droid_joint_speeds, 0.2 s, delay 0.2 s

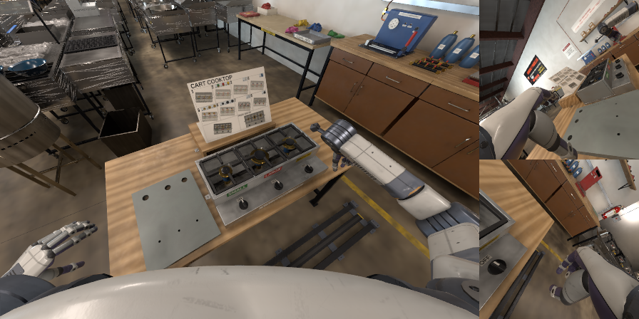R joints 38 51 -43 106 23 -115 86, 500 -400 1000, -20 -11 -97, 46 -89 1, 13, tips 15 27 124, 15 67 125, 6 43 74, -10 40 66, -22 39 59. L joints -49 11 63 112 123 -77 -85, 208 440 1011, 56 -32 -76, -66 38 -65, 96, tips 15 12 123, 21 -106 124, 4 -106 125, -13 -107 121, -28 -104 102. Torso joints 818. Base. Head 0 52. Camera 125 0 1523, 62 0 -79, 0 -100 0

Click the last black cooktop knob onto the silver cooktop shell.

done
